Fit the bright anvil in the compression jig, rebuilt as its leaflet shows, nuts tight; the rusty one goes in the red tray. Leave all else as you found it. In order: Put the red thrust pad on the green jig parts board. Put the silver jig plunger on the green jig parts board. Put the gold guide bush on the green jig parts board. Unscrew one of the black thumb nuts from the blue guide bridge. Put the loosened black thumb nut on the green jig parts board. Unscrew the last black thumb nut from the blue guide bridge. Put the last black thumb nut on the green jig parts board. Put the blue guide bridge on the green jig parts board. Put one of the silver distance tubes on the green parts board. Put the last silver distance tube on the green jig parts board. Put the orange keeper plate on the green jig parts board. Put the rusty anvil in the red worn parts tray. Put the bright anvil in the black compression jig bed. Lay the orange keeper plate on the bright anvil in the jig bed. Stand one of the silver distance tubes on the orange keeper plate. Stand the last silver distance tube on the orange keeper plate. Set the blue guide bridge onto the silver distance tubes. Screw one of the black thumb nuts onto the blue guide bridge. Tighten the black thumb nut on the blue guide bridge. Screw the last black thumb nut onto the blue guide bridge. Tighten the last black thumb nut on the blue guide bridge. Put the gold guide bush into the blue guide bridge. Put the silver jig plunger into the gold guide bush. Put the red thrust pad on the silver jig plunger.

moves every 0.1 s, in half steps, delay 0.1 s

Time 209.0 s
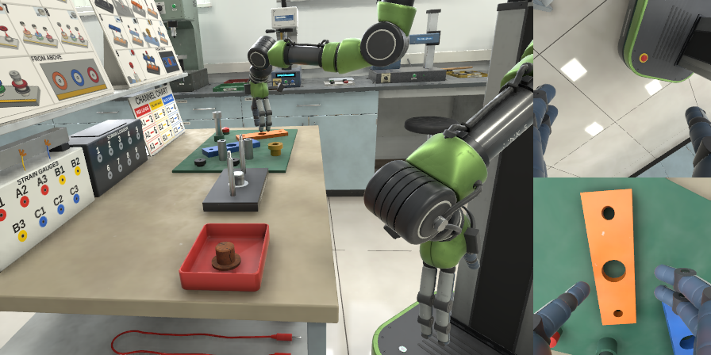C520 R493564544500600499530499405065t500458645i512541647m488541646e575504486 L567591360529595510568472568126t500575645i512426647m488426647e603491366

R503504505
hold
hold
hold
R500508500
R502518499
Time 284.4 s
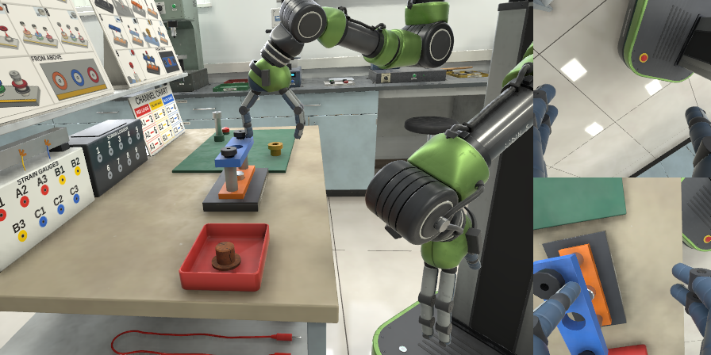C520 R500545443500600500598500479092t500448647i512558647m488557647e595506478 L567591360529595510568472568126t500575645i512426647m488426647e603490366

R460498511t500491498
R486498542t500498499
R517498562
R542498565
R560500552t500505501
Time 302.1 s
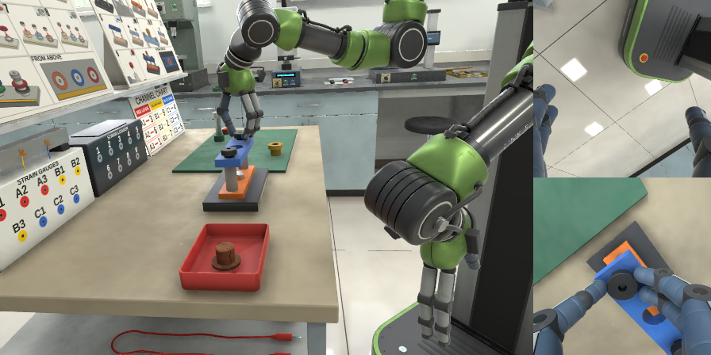C520 R484545450500600500577500437031t500475645i512521646m488525647e576505471 L567591360529595510568472568126t500575645i512426647m488426647e603491366

R513458520t500488500i500515500m500510500
R521456541t500495500i500506500
R534476571
R545506592
R550534605
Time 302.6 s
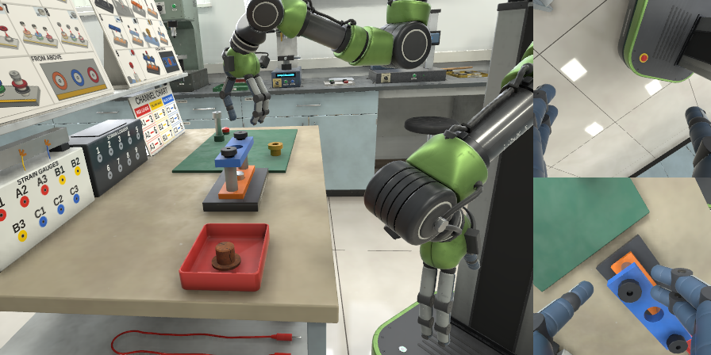C520 R487538459500600499578500437058t500462645i512537647m488537647e579505473 L567591360529595510568472568126t500575645i512426647m488426647e603491366

R552550609503502501500
R551560607
R552562604
R548562597
R544558588
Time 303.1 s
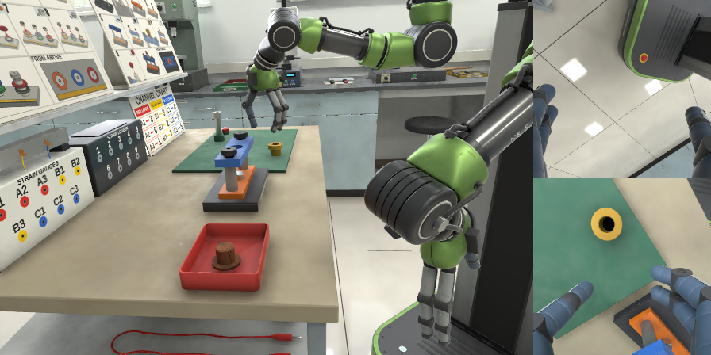C520 R499550483500600500577500436058t500462645i512537647m488537647e596506477 L567591360529595510568472568126t500575645i512426647m488426647e603491366

R532548565
R520538540
R510522517
hold
hold
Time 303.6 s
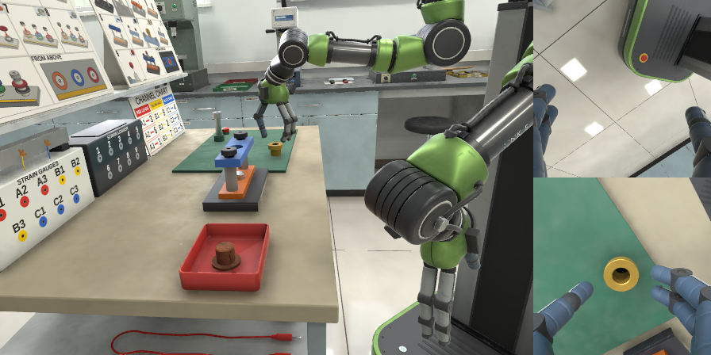C520 R504560494500600500577500436058t500462645i512537647m488537647e604505476 L567591360529595510568472568126t500575645i512426647m488426647e603490366

hold
R501506502
R499514503
R499518503
R499518503
R501516502
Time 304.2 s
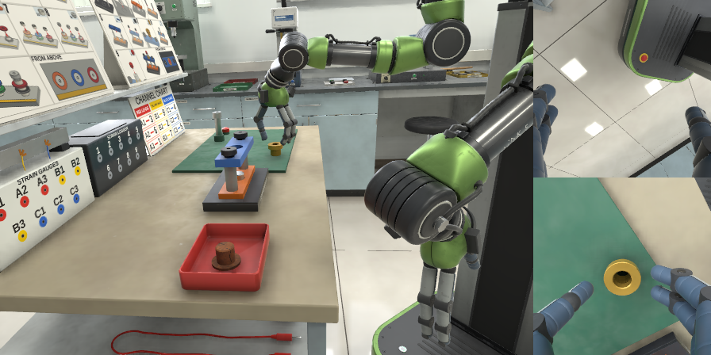C520 R504562494500600500577500436058t500462645i512537647m488537647e604505476 L567591360529595510568472568126t500575645i512426647m488426647e603491366

R503514501
R502508499
hold
hold
hold
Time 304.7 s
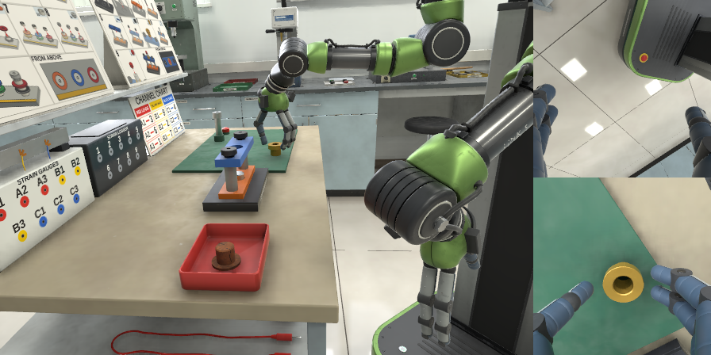C520 R503565494500600500577501436058t500462645i512537647m488537647e603505476 L567591360529595510568472568126t500575645i512426647m488426647e603491366

R503502501t500508500i500492500m500492500
R503504501t500512500i500488500m500488500
Rt500512500i500488500m500488500
Rt500502500i500499500m500499500
Rt500505499i500496499m500496499
R503498501499502498500t500511497i500491498m500492498
R503494501496502498500t500517494i500486496m500486496
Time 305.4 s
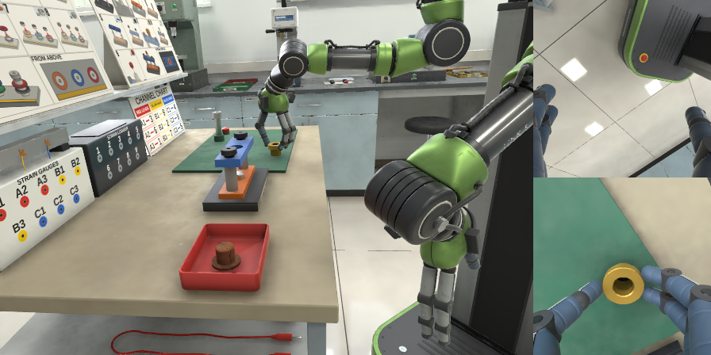C520 R504565494500600500577501436038t500472645i512528647m488527647e603505476 L567591360529595510568472568126t500575645i512426647m488426647e603491366

R500490500495500496500m500488497
R500484500t500515495i500486496m500488496
R501478497t500514496m500487497
R498460485
R489442467
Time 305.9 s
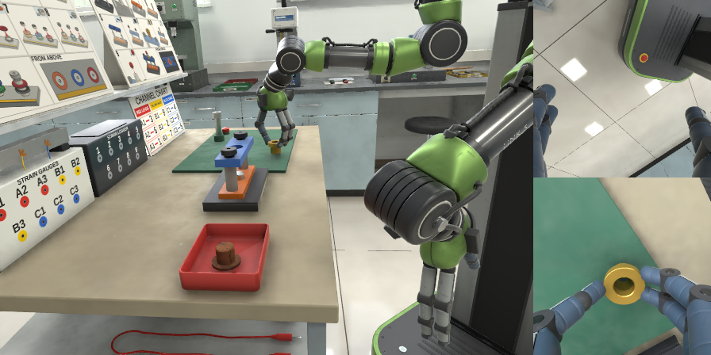C520 R503563494502600498577497436033t500475644i512526646m488525646e602505476 L567591360529595510568472568126t500575645i512426647m488426647e603491366

R482428443
R475424424
R470422413499502498500
R469424407
R468426405
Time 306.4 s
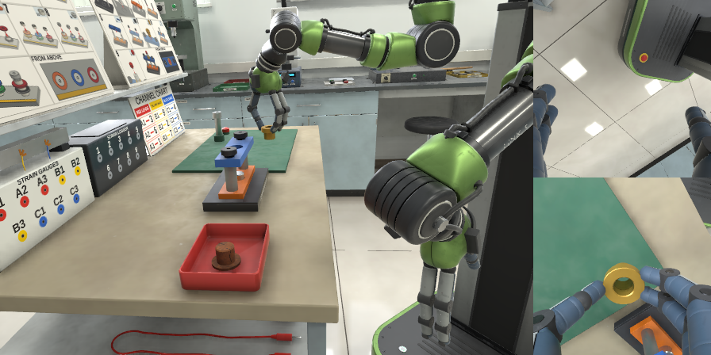C520 R499549481502600498577498436033t500475645i512526646m488525647e597506477 L567591360529595510568472568126t500575645i512426647m488426647e603490366

R467430403
R466440399
R464452395
R463468389
R462482388
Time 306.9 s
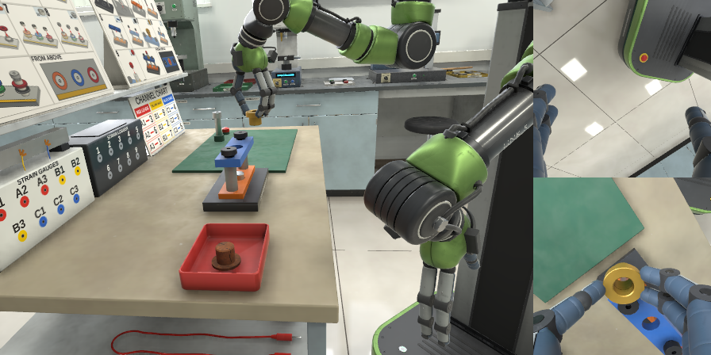C520 R491535459502600498576497435033t500475645i512526646m488525647e581506474 L567591360529595510568472568126t500575645i512426647m488426647e603491366

R465492393
R468498405498502501500
R477506432
R487512459
R497510483
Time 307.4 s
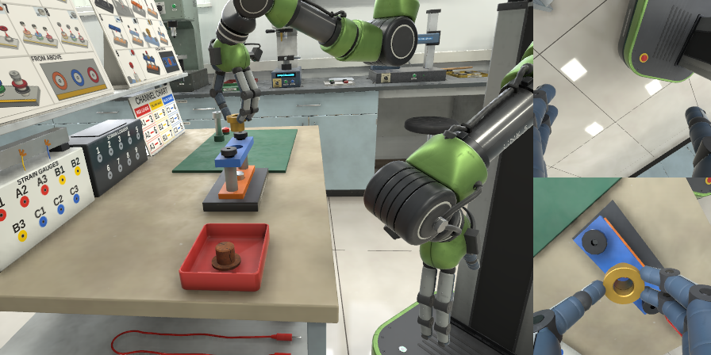C520 R482533437502600498576497435033t500475645i512526646m488525647e568502465 L567591360529595510568472568126t500575645i512426647m488426647e603491366

R501504494
hold
hold
R503508501
R501520502
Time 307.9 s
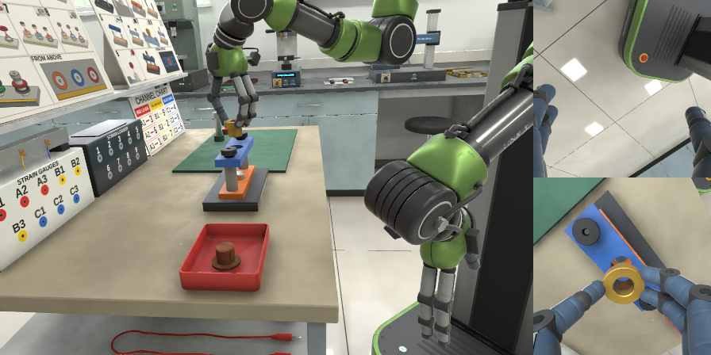C520 R482535434502600498576497435033t500475645i512526646m488525647e567502464 L567591360529595510568472568126t500575645i512426647m488426647e604491366

R501528502501500502500
R501532502
R503534501
R503532501
R503528501
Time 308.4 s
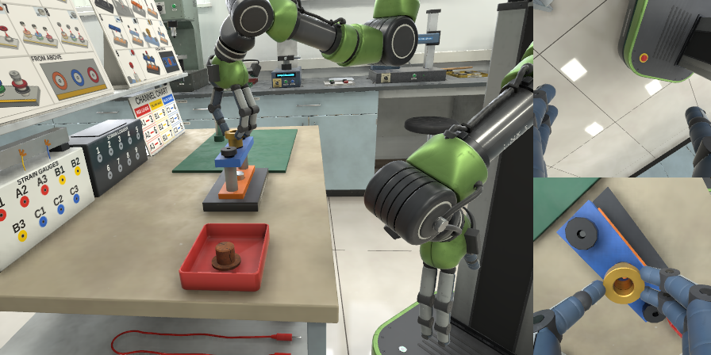C520 R482542434501600498576498435033t500475645i512526646m488525647e569503464 L567591360529595510568472568126t500575645i512426647m488426647e604491366

R503520501
R502512499
hold
R503498501
hold
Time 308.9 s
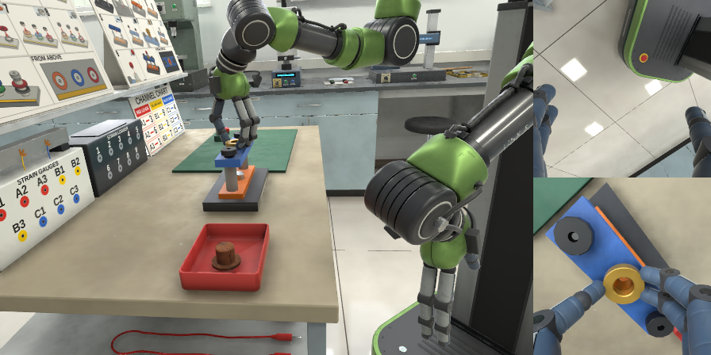C520 R482546434501600498576498435033t500475645i512526646m488525647e570503465 L567591360529595510568472568126t500575645i512426647m488426647e603491366

hold
Rt500507498i500493498m500494498
R503496501t500499500i500499500m500499500
R503494501t500498500i500501500m500501500
R503490501t500498500i500503500m500503500
R500480500t500497500i500504500m500504500
R501470502t500492500i500508500m500509500
R498456515m500509500
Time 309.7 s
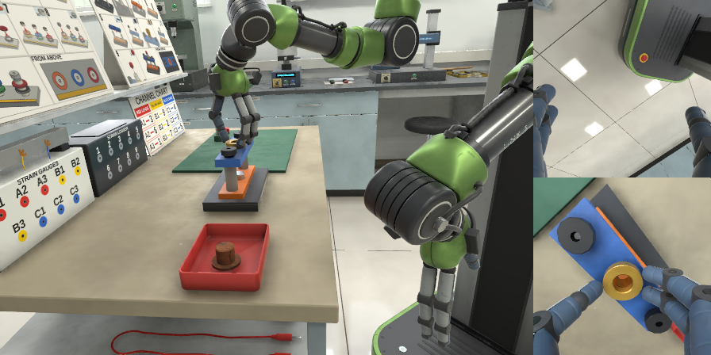C520 R482544434501600498576498435041t500471645i512530647m488528647e569503465 L567591360529595510568472568126t500575645i512426647m488426647e603491366

R495448534t500494501
R487462567m500503500
R481482596
R476498618t500499500i500501500
R476502625501498502500
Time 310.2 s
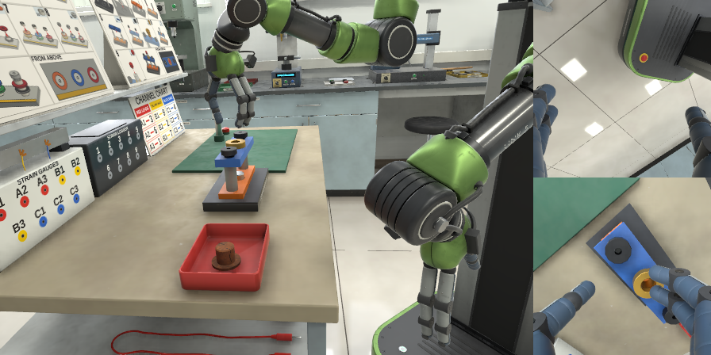C520 R479537447501600498576498435055t500463646i512535647m488536647e569503467 L567591360529595510568472568126t500575645i512426647m488426647e603491366

R475504628
R475504628
R474504626
R474504626
R472504627
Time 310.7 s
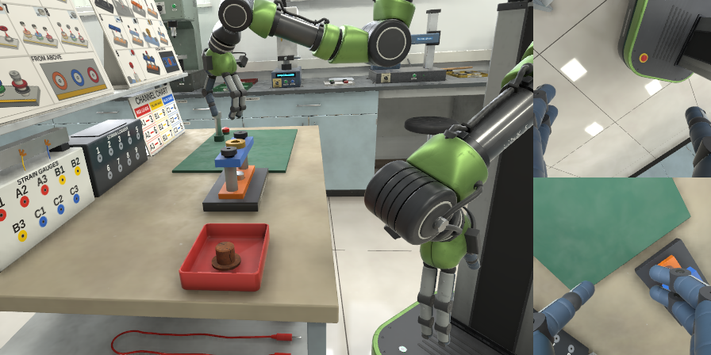C520 R472538476501600498576498435056t500463646i512536647m488536647e569503474 L567591360529595510568472568126t500575645i512426647m488426647e603491366

R473504629504500502500
R475504628
R476504625
R474502626
R474504626
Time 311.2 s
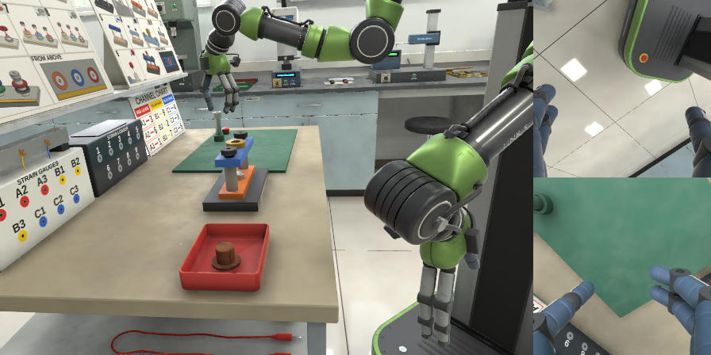C520 R466540505501600499576499436056t500463646i512536647m488536647e564502480 L567591360529595510568472568126t500575645i512426647m488426647e603491366

R475502628
R476502625
R477504620
R480506606
R487510578
